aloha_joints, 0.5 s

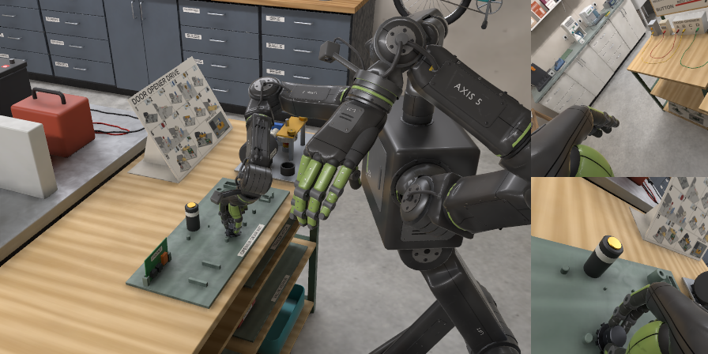R joints 88 32 -110 115 59 -102 147, 425 -177 38, 0 1 -100, 50 -87 -1, 17, tips 16 31 124, 24 63 125, 6 63 125, -9 41 58, -21 40 53. L joints 28 129 19 104 111 -102 54, 272 417 507, 0 1 -100, -77 -64 0, 96, tips 15 12 123, 21 -106 124, 4 -106 125, -13 -107 122, -28 -104 102. Torso joints 450. Base. Camera 385 1085 939, -3 -86 -51, -100 5 -1
[0.493, 2.259, 0.333, 1.820, 1.930, -1.779, 0.937, 1.00, 0.015, 0.012, 0.123, 0.021, -0.106, 0.124, 0.004, -0.106, 0.125, -0.013, -0.107, 0.122, -0.028, -0.104, 0.102, 1.532, 0.555, -1.924, 2.011, 1.022, -1.785, 2.560, 0.18, 0.016, 0.031, 0.124, 0.024, 0.063, 0.125, 0.006, 0.063, 0.125, -0.009, 0.041, 0.058, -0.021, 0.040, 0.053, 0.450, 0.000, 0.000, 0.000]

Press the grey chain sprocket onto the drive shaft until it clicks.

[0.494, 2.261, 0.335, 1.819, 1.932, -1.780, 0.937, 1.00, 0.015, 0.012, 0.123, 0.021, -0.106, 0.124, 0.004, -0.106, 0.125, -0.013, -0.107, 0.122, -0.028, -0.104, 0.102, 1.696, 0.791, -1.902, 2.185, 1.070, -1.798, 2.394, 0.02, 0.018, 0.058, 0.113, 0.022, 0.049, 0.120, 0.006, 0.049, 0.119, -0.010, 0.043, 0.056, -0.021, 0.041, 0.051, 0.449, 0.000, 0.000, 0.000]
